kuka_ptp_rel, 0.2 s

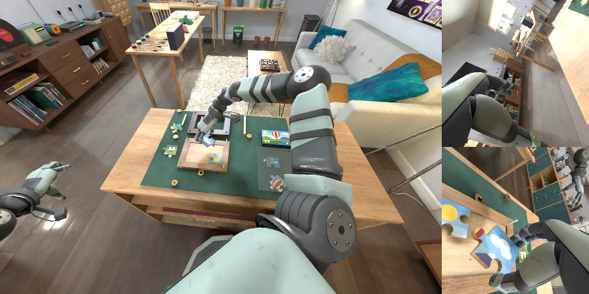R joints 123 43 31 85 12 -53 -126, 525 -231 96, 16 10 -98, -18 98 7, 51, tips 13 7 105, 20 71 105, 6 71 105, -8 36 47. L joints 135 -10 -40 117 -59 34 -37, 559 261 161, 44 5 -90, -84 38 -39, 81, tips 13 10 103, 18 -89 104, 3 -89 105, -11 -90 102. Torso joints 674. Base. Head -34 52. Camera 117 -43 600, 51 -34 -79, -56 -83 0

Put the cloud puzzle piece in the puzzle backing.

R: PTP_REL {A1 -3.38, A2 -9.99, A3 -0.29, A4 -6.90, A5 -1.48, A6 -9.24, A7 -3.17}
R: GRIP(36.3)
L: PTP_REL {A1 0.06, A2 -0.05, A3 0.00, A4 0.09, A5 -0.02, A6 0.02, A7 -0.03}
